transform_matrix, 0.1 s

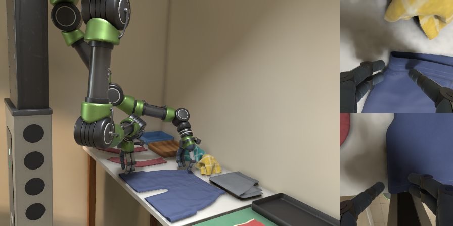R 293 36 839, 0 0 -100, 0 -100 0, 39, tips 0 -28 145, 12 28 147, -12 28 147. L 566 -49 838, 0 0 -100, 0 -100 0, 39, tips 0 29 146, 12 -27 147, -12 -27 147. Base. Camera -285 -1155 1376, 55 81 -20, 84 -54 6
right matrix: 1.000 0.000 0.003 0.293 0.000 -1.000 0.001 0.036 0.003 -0.001 -1.000 0.839; gripper: 0.039; thumb: 0.000 -0.028 0.145; index: 0.012 0.028 0.147; middle: -0.012 0.028 0.147
left matrix: 1.000 0.003 -0.002 0.566 0.003 -1.000 0.003 -0.049 -0.002 -0.003 -1.000 0.838; gripper: 0.039; thumb: 0.000 0.029 0.146; index: 0.012 -0.027 0.147; middle: -0.012 -0.027 0.147
base: 0.000 0.000 0.000

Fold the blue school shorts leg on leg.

right matrix: 1.000 0.001 0.003 0.293 0.001 -1.000 0.001 0.036 0.003 -0.001 -1.000 0.827; index: 0.012 0.029 0.147; middle: -0.012 0.029 0.147
left matrix: 1.000 0.004 -0.003 0.566 0.004 -1.000 0.003 -0.047 -0.003 -0.003 -1.000 0.827; thumb: 0.000 0.029 0.145; index: 0.012 -0.028 0.147; middle: -0.012 -0.028 0.147
